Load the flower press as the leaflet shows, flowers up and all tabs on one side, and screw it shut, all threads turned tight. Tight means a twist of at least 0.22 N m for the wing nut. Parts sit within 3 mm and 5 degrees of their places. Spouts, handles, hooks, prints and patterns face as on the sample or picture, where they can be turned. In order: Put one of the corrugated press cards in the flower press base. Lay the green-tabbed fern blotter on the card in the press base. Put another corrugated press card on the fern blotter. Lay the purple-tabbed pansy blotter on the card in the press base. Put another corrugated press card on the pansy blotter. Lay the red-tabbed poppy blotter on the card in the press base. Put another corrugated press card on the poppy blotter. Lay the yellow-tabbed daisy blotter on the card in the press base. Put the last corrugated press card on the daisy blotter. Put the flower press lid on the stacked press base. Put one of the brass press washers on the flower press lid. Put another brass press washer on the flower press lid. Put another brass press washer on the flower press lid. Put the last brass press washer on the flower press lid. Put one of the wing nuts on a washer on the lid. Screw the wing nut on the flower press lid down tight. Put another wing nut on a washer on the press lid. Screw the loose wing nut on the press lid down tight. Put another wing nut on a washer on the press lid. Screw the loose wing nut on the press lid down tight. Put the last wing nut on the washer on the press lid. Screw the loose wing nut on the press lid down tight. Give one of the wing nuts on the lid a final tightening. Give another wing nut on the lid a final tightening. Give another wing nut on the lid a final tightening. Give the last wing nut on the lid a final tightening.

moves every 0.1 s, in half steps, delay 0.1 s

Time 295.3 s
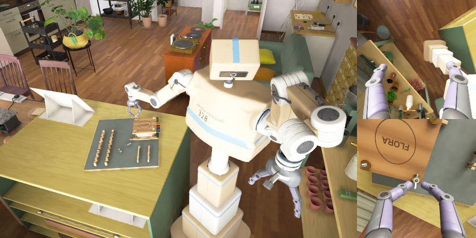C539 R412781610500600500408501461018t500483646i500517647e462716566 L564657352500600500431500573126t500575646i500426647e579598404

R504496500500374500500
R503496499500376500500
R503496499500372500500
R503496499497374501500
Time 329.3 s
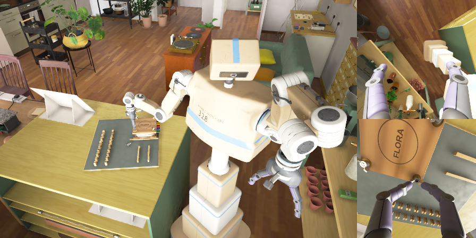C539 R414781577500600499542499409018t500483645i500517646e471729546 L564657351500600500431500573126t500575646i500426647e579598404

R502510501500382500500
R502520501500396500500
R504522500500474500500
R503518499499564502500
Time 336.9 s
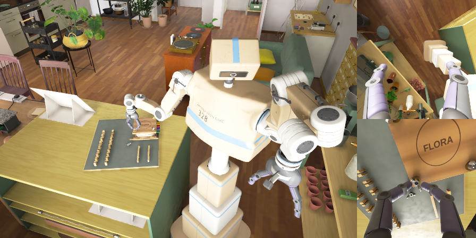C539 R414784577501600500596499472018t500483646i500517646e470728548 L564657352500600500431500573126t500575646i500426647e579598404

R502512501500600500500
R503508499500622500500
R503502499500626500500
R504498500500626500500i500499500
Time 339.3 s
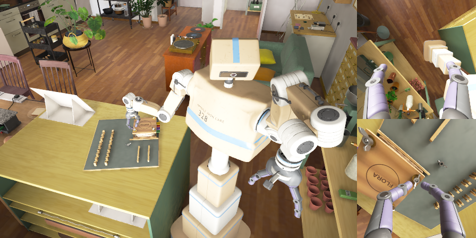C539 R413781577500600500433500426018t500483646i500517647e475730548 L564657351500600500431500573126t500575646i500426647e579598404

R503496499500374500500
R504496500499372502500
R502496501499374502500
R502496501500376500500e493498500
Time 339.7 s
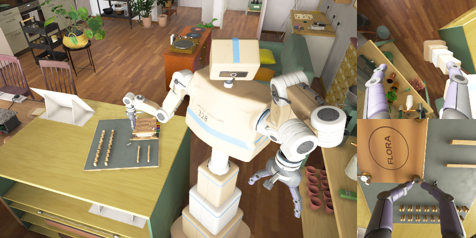C539 R414781576500600499516499401018t500483646i500517647e473729546 L564657351500600500431500573126t500575646i500426647e579598404

R502500501500374500500
R503510499500372500500
R503520499500392500500
R502522501500474500500
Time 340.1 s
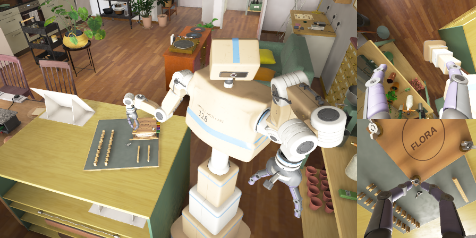C539 R414783576501600500587499450018t500483646i500517647e471729546 L564657351500600500431500573126t500575646i500426647e579598404

R503518502499564502500
R502510501501616503500
R504502500502628501500
R503498499500626500500
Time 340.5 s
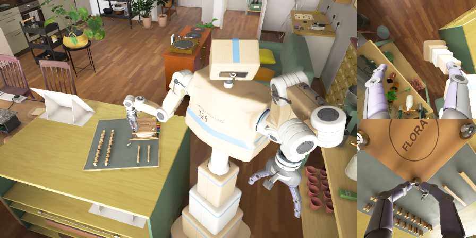C539 R413787577500600500558500419019t500483647i500518647e473729547 L564657352500600500431500573126t500575646i500426647e579598404

R503498499500628500500t500500499
R503498499500626500500
R503498499500626500500
R502498501500628500500
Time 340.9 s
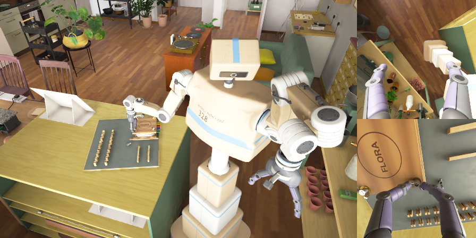C539 R414787576500600499473499404019t500482646i500518647e475730547 L564657351500600500431500573126t500575646i500426647e579598404

R502496501500628500500
R502496501500624500500i500499500
R502498501500624500500t500501500i500499499
R502498501500626500500
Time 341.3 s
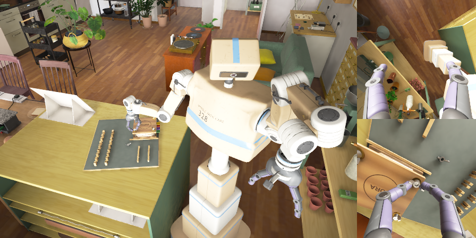C539 R414787576500600500408499461019t500482646i500517647e474730547 L564657351500600500431500573126t500575646i500426647e579598404

R502496501500628500500i500499499
R502496501500624500500
R502496501500618500500t500502500i500498500
R503498499500576500500
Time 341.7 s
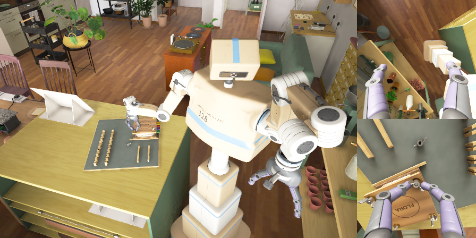C539 R413787577499600500412500548019t500482646i500517646e472729548 L564657351500600500431500573126t500575646i500426647e579598404

R503498499500532500500
hold
Rt500502499
R502496501500492500500
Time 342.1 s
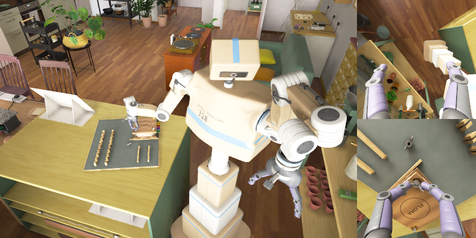C539 R414787576500600500426500567018t500482646i500517647e471728549 L564657351500600500431500573126t500575646i500426647e579598404

R502488501500450500500
R502480501500404500500
R503476502500380500500i500501500
R504478500500374500500t500499500i500501500
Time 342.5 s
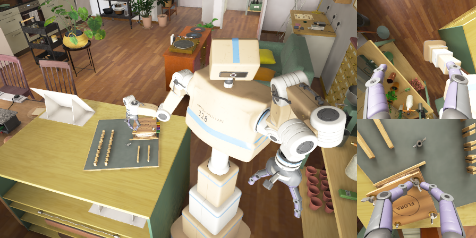C539 R413785576500600500404500529016t500484645i500516646e473729549 L564657351500600500431500573126t500575646i500426647e579598404

R504482500500372500500
R503486499499372502500
R502490501499374502500
R502496501500374500500
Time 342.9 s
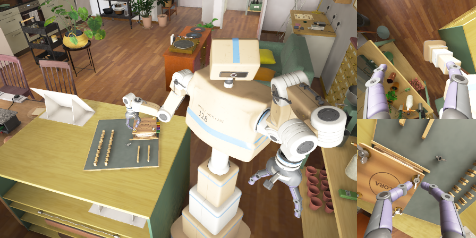C539 R414782577499600500418499443018t500483646i500517647e475730548 L564657351500600500431500573126t500575646i500426647e579598404

R503498499500372500500
R503498499500374500500
R502496501500376500500
R502496501500374500500
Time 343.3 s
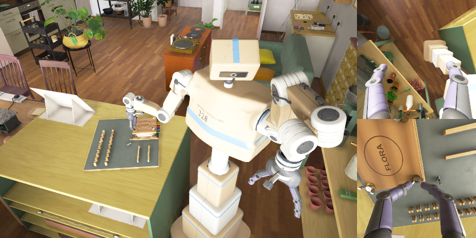C539 R414782576500600499493499400018t500483646i500517647e474730547 L564657351500600500431500573126t500575646i500426647e579598404

R502496501500374500500
R503500502500376500500
R503510499500376500500
R503520499500392500500
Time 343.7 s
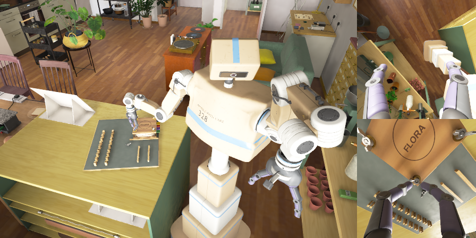C539 R414782577501600500574499432018t500483646i500517647e472729546 L564657351500600500431500573126t500575646i500426647e579598404

R503522499499472502500
R503518502499566502500
R503510499500616500500
R503500499500624500500
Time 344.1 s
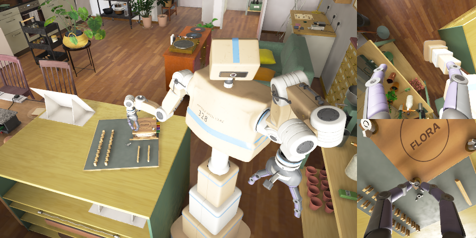C539 R413787577500600499574499433018t500483646i500517647e472729548 L564657352500600500431500573126t500575646i500426647e579598404

R503498499500626500500
R503498499500626500500t500500501
R503498499500626500500
R502498501500624500500
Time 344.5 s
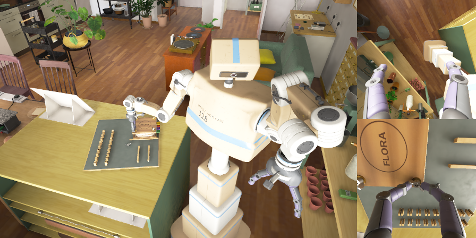C539 R414787576500600499494499400019t500482646i500517647e474730547 L564657351500600500431500573126t500575646i500426647e579598404

R502498501500626500500
R502496501502624501500
R502496501502628501500
R502498501500628500500t500501499
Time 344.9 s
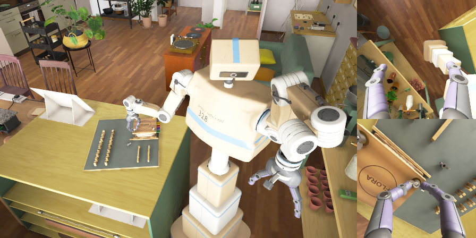C539 R414787576499600500419499442019t500482647i500517647e475730547 L564657351500600500431500573126t500575646i500426647e579598404

R502498501500626500500
R502498501500624500500
R503498502500624500500e480488507
R502494501500608500500
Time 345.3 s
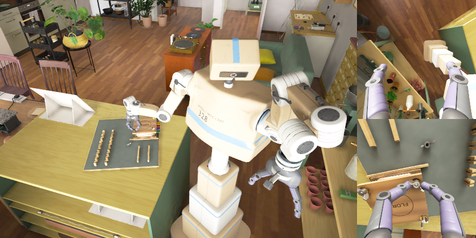C539 R414787576499600500404499528019t500482646i500517647e474729548 L564657351500600500431500573126t500575646i500426647e579598404

R502488501500528500500i500499500
R502480501500436500500t500502499
R504476500500384500500
R504478500500372500500t500501500
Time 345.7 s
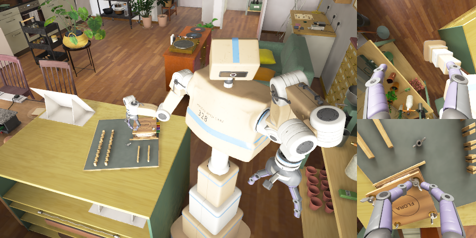C539 R413785577499600500404499528017t500483646i500517647e472728549 L564657352500600500431500573126t500575646i500426647e579598405

R504482500500376500500t500499501
R503486499500372500500i500501500
R503490499500372500500
R502496501498374499500
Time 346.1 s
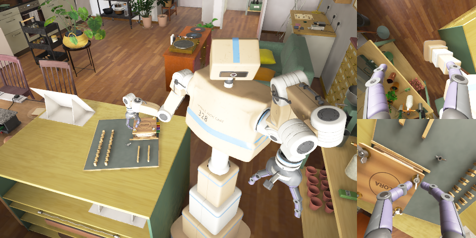C539 R414782577499600500418500442018t500482646i500517647e475730549 L564657351500600500431500573126t500575646i500426647e579598404

R502498501498376499500
R502498501500376500500
R503496499500376500500
R503496499500374500500
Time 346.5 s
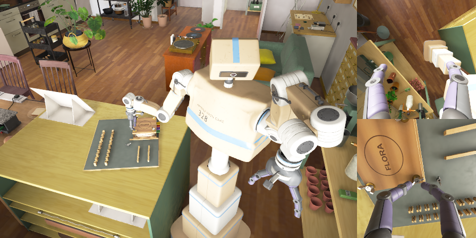C539 R413782577500600500494500400019t500482646i500517647e474730547 L564657352500600500431500573126t500575646i500426647e579598404

R502496501499376502500
R502500501499376502500
R503510502500372500500
R503518499500382500500
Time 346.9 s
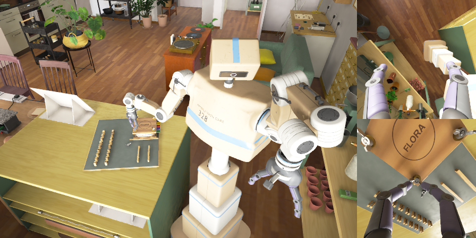C539 R413782577500600500574499433019t500482646i500517647e472729546 L564657351500600500431500573126t500575646i500426647e579598404

R503514499500424500500
hold
hold
hold
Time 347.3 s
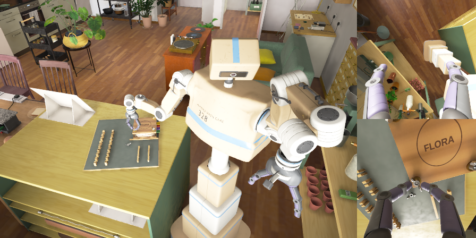C539 R413785577501600500596499472019t500482646i500517647e471728548 L564657352500600500431500573126t500575646i500426647e579598404

R503504499500550500500
R503512499500600500500
R504510500500626500500
R503502502502628501500
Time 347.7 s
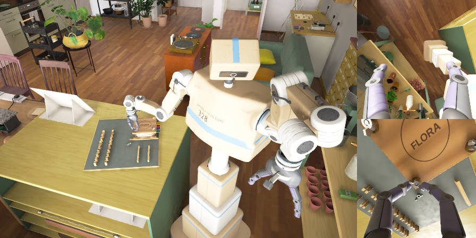C539 R413787576501600499574499433019t500482646i500518647e472729548 L564657351500600500431500573126t500575646i500426647e579598404

R502498501502624501500i500499500
R503498499500624500500
R503498499499626502500
R503498502500626500500
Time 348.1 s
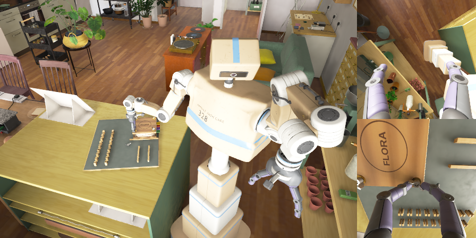C539 R414787576500600499494499400019t500482646i500518647e474730547 L564657351500600500431500573126t500575646i500426647e579598405

R502498501500624500500t500501499i500499500
R502498501500624500500
R502498501500628500500i500498500
R502498501500624500500
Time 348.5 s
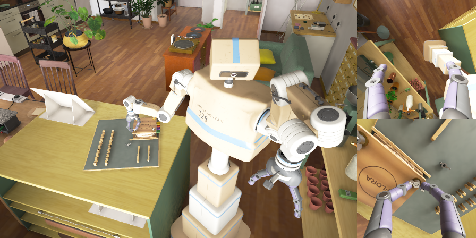C539 R414787577499600499418499442019t500482646i500518647e475730547 L564657351500600500431500573126t500575646i500426647e579598405

R502498501500626500500
R502498501500626500500
R502498501501628498500
R502496501501608498500
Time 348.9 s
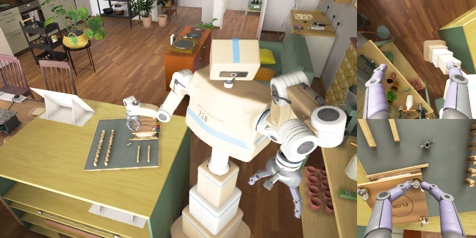C539 R414787577499600500404499528019t500482646i500517647e473729548 L564657351500600500431500573126t500575646i500426647e579598404

R503488499500526500500t500502500i500499499
R503480499500436500500
R504476500500386500500
R504478500500374500500t500499500i500501500
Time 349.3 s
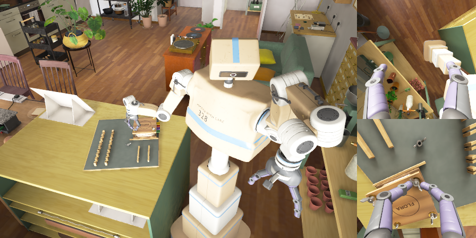C539 R413785576500600501404500529016t500483646i500516646e473729549 L564657352500600500431500573126t500575646i500426647e579598405

R504482500500374500500
R502486501500372500500
R502490501498372499500
R502494501498374499500
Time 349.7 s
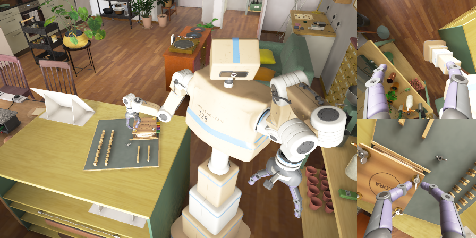C539 R414782577500600500418500442018t500482646i500517646e475730548 L564657351500600500431500573126t500575646i500426647e579598404

R502498501499376502500
R503498499499374502500
R503496499500374500500
R503496499500374500500
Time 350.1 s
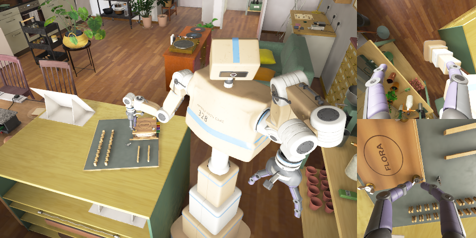C539 R414782576500600499494499400018t500482646i500517646e474730547 L564657351500600500431500573126t500575646i500426647e579598404

R502496501500376500500
R502500501500374500500
R502510501500376500500e495498504
R502520501500390500500e497496512
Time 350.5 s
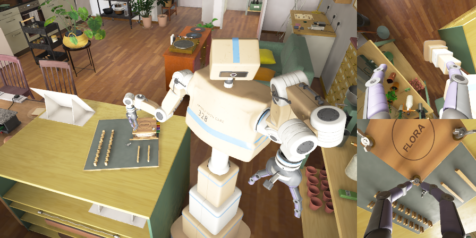C539 R413782577501600500574499432018t500482646i500517646e471729546 L564657351500600500431500573126t500575646i500426647e579598404

R504524500500472500500e503500511
R503518499499562502500
R504510500499616502500
R503500502500628500500
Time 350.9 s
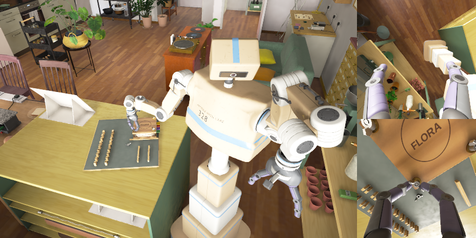C539 R413787577501600499575499434019t500482646i500517646e472729548 L564657352500600500431500573126t500575646i500426647e579598404

R503498499500626500500
R503498499500628500500
R503498499502628501500t500501500
R502498501500628500500
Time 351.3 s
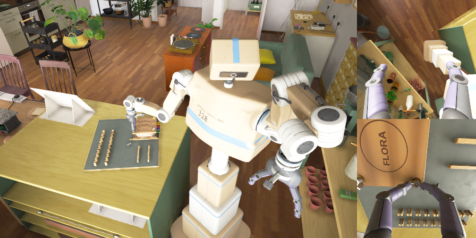C539 R414787576500600499494499400019t500482646i500517646e474730547 L564657351500600500431500573126t500575646i500426647e579598404

R502498501500624500500i500499501
R502498501500626500500
R502498501500624500500
R502498501500628500500i500499500
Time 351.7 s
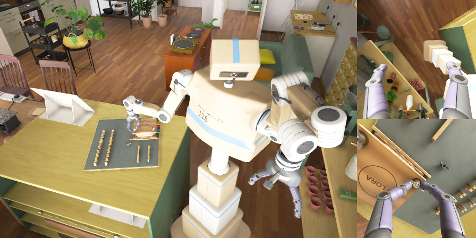C539 R414787577499600500419499441019t500482646i500517647e475730547 L564657351500600500431500573126t500575646i500426647e579598404

R502498501500628500500
R502498501500626500500t500501500
R502498501500624500500i500499499
R502498501500618500500e476488505
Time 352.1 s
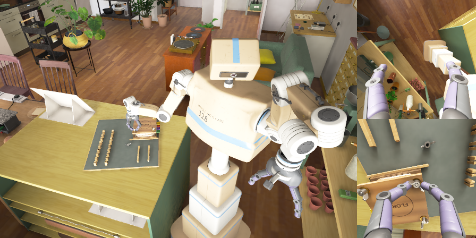C539 R414787576499600500404499528019t500482646i500517647e473729548 L564657351500600500431500573126t500575646i500426647e579598404

R502498501500576500500
hold
Rt500502500
R504496500500500500500
